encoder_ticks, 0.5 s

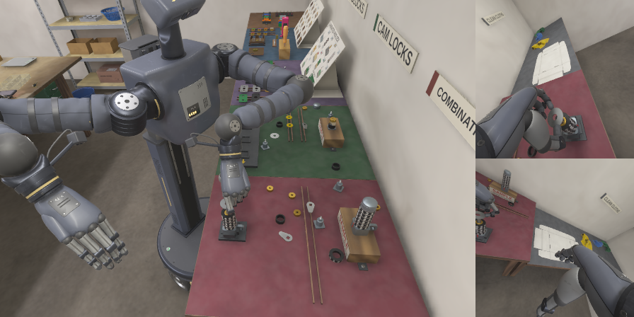R joints 64 124 -52 118 114 -60 -6, 330 -500 273, 0 0 -100, 100 9 0, 96, tips 15 -12 123, 21 106 124, 4 106 125, -13 107 122, -28 104 102. L joints 86 -1 -88 102 55 -72 70, 404 -201 133, -8 -8 -99, -76 64 1, 21, tips 17 -22 107, 17 -71 108, 6 -45 63, -10 -42 56, -22 -41 51. Torso joints 685. Camera 759 -568 753, -48 58 -66, 79 60 -5
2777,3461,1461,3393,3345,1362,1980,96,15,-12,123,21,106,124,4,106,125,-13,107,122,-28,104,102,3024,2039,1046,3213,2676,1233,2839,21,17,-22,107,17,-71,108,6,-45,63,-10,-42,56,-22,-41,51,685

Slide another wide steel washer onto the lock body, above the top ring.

2777,3461,1460,3394,3345,1363,1980,96,15,-12,123,21,106,124,4,106,125,-13,107,122,-28,104,102,3009,2041,1024,3211,2653,1250,2848,6,16,-30,104,18,-61,105,6,-45,63,-11,-42,56,-21,-41,52,686
